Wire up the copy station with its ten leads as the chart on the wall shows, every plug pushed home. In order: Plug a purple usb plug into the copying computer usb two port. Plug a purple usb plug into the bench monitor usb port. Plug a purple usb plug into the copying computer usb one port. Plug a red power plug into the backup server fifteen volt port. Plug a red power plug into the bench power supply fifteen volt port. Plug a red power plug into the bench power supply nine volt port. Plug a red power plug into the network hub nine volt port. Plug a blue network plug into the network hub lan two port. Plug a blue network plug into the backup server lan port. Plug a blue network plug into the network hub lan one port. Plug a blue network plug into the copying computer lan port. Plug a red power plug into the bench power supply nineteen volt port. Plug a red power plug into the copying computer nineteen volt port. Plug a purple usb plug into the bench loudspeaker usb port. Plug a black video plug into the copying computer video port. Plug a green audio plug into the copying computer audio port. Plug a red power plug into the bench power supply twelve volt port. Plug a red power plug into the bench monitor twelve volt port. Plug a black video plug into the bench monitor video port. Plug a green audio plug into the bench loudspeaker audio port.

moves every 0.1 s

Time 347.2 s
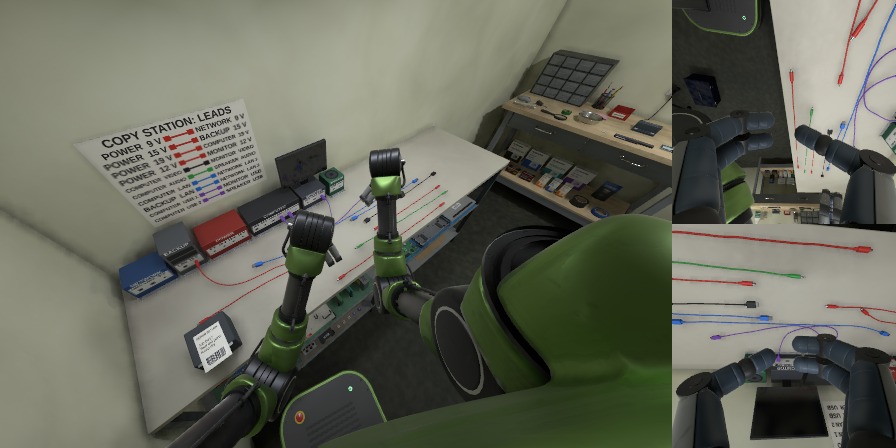C551 R532640394478595520431499427016t500483630i512516631m488516631e540647309 L497640338527596513456500590020t500519629i512482630m488482630e464648259 E476550

B500500491
B502495498
B505485501
B510472501
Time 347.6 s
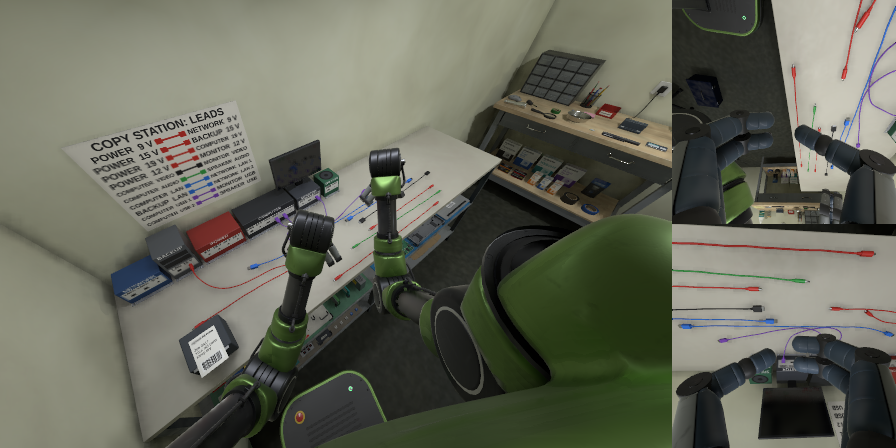C551 R533639394478595520431500427016t500483630i512516631m488516631e542647310 L497640339527595513456500590020t500519629i512482630m488482630e466648261 E476550

B514460501
B517451500
B518445500
R502500499500500500500 B519443500
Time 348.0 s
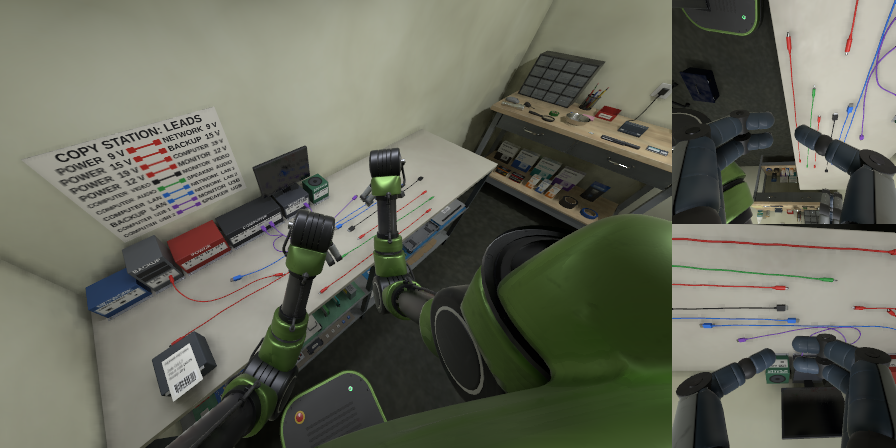C551 R532640394478595520431499427016t500483630i512516631m488516631e540647309 L497640338527596513456501590020t500519629i512482630m488482630e465648259 E476550

B519445501
B517451501
B514458500
B511468500
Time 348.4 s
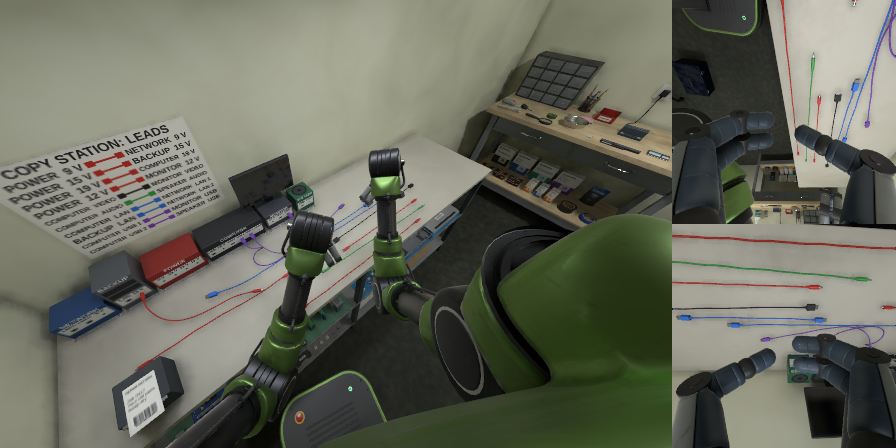C551 R532640393478596520431499427016t500483630i512516631m488516631e539647308 L496640337527596512456500590020t500519629i512482630m488482630e463648258 E476550

B507480500
hold
hold
hold
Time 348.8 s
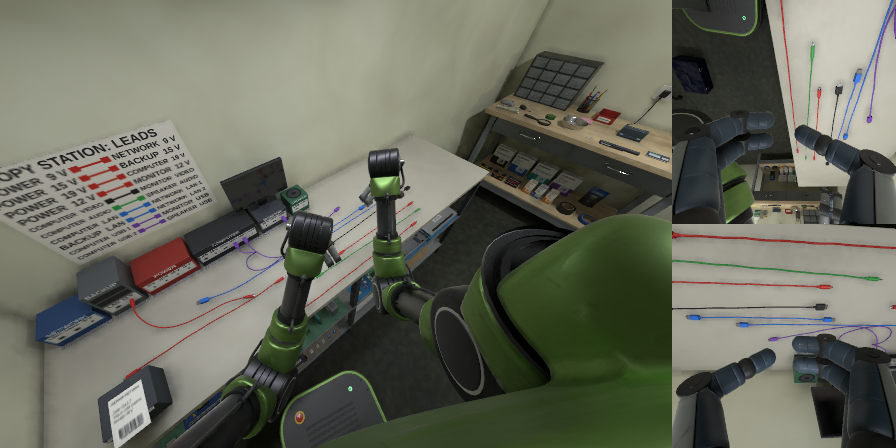C551 R531640393478596520431499427016t500483630i512516631m488516631e538647307 L496640337526596512456501590020t500519629i512482630m488482630e463648258 E476550

hold
hold
hold
hold
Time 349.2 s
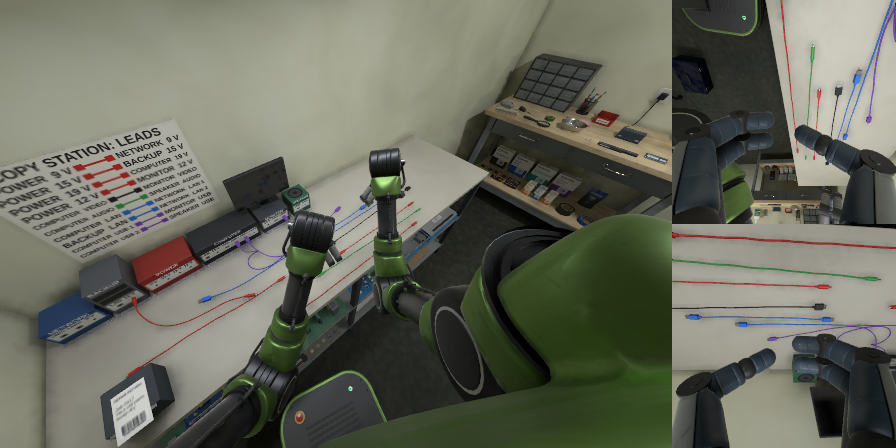C551 R532640394478596520431500427016t500483630i512516631m488516631e540647309 L497640338527596513456500590020t500519629i512482630m488482630e464648259 E476550

R499498498
hold
hold
hold
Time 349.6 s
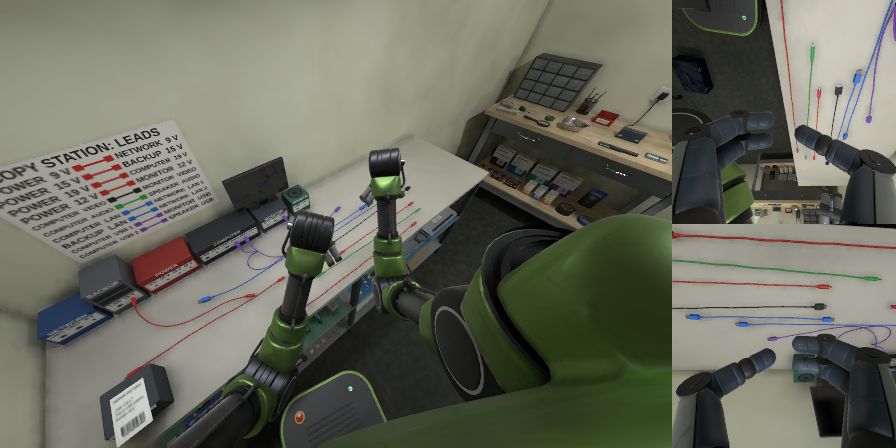C551 R532640393478596520431500427016t500483630i512516631m488516631e540647309 L497640338527596513456500590020t500519629i512482630m488482630e464648259 E476550

hold
hold
L486505503500500502500i500499500m500499500
L471512507500499504500
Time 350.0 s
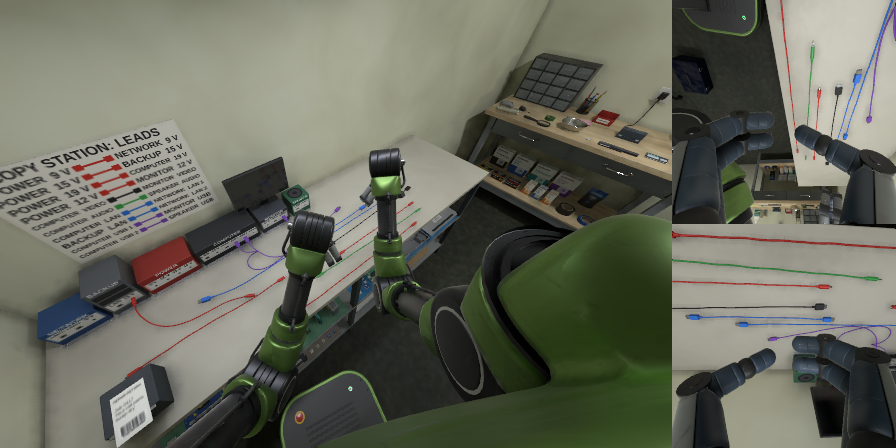C551 R532640394478596520431500427016t500483630i512516631m488516631e540647309 L497640338527596513456500590020t500519629i512482630m488482630e464648259 E476550

L453520511499499506500
L442526513499499507500
L434529513498499508500
L430532511498498509500
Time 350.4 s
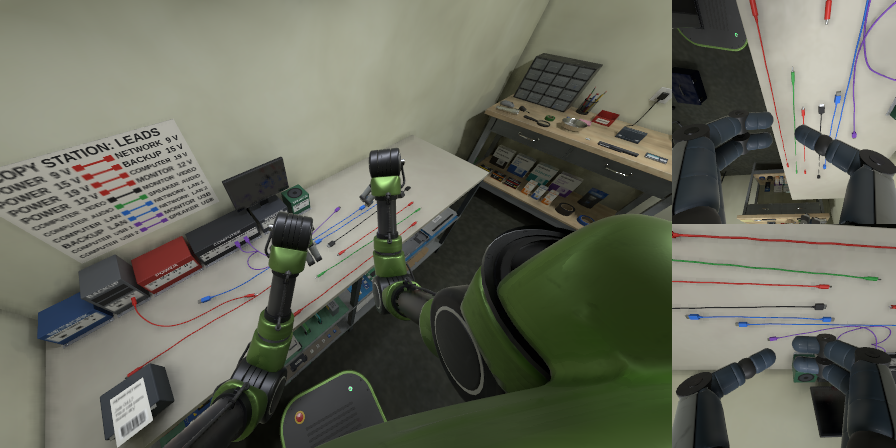C551 R532640394478596520431500427016t500483630i512516631m488516631e540647309 L479648343519597511455498589021t500519629i512481631m488481631e458650258 E476550

L428532507498498509500
L428533503498498509500
L428534500498498508500
L428535496497498508500
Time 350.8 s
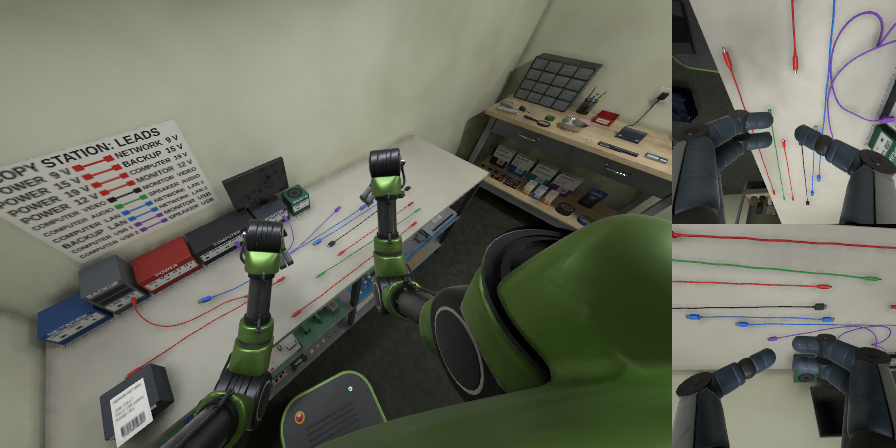C551 R532640393478596520431500427016t500483630i512516631m488516631e540647309 L456659345510599509454497589021t500519629i512481631m488481631e450653253 E476550

L429536493497498508500
L431537490497498508500
L439536488497498507500
L449533488498499505500
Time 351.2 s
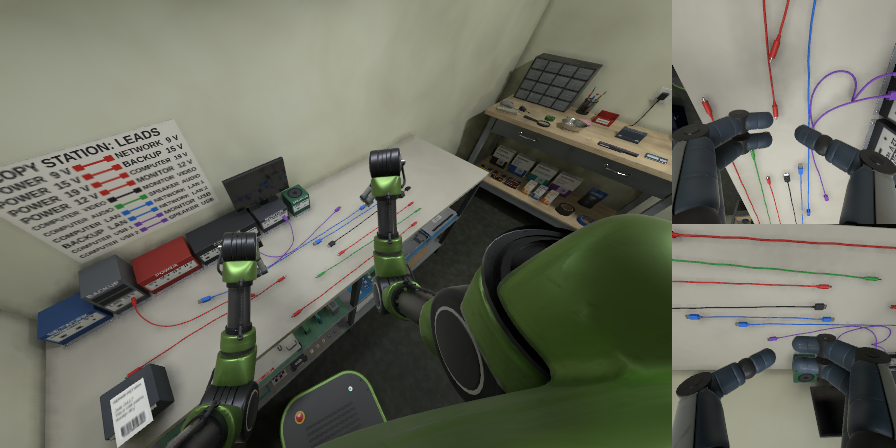C551 R533640394478596520431500427016t500483630i512516631m488516631e540647309 L436670343503600506452496588021t500519629i512481631m488481631e444655247 E476550

L464528490498499504500
L477522492
L488514495
hold
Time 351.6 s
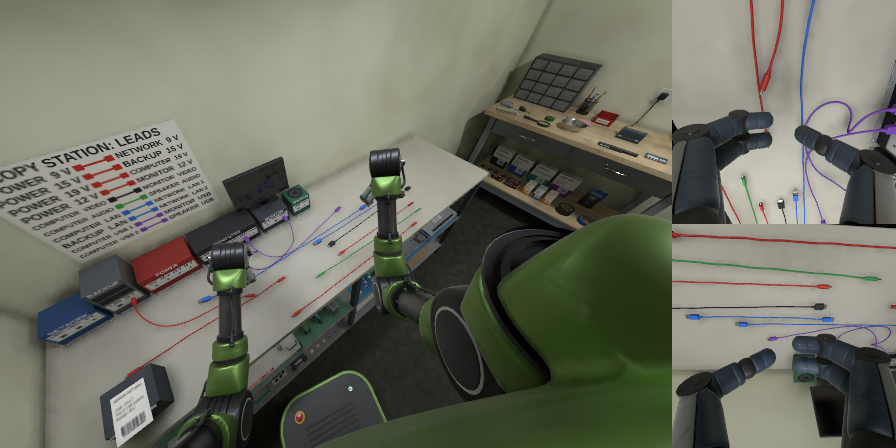C551 R533640394478596520431500427016t500483630i512516631m488516631e540647309 L424679340499600503451497587021t500519629i512481631m488481631e442656243 E476550

hold
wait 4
L501500499
hold
hold
